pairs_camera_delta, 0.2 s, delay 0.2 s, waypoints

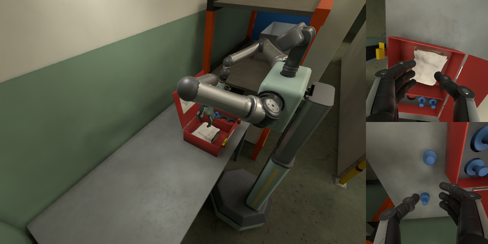R 291 -238 1493, -16 63 76, -59 56 -59, 40, tips 0 -25 145, 23 34 146, 0 33 146, -23 34 146. L 145 -2 1139, 0 73 69, -89 -31 33, 39, tips 0 24 145, 23 -31 147, 0 -33 146, -23 -30 146. Base. Camera 1016, -1 -73 -69

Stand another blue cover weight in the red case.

R: position x=-35 y=-24 z=+43 rotation rx=+0.9 ry=-0.8 rz=+0.5 grip=+1 thumb thumb_x=+0 thumb_y=-1 thumb_z=+1 index index_x=+0 index_y=+0 index_z=+0 middle middle_x=+0 middle_y=+0 middle_z=+0 ring ring_x=+0 ring_y=+0 ring_z=+0 | L: position x=+0 y=+0 z=+0 thumb thumb_x=+0 thumb_y=-1 thumb_z=+0 index index_x=+0 index_y=+1 index_z=+0 middle middle_x=+0 middle_y=+0 middle_z=+0 ring ring_x=+0 ring_y=-1 ring_z=+0 | base forward=+0 left=+0 turn_left=+0.0
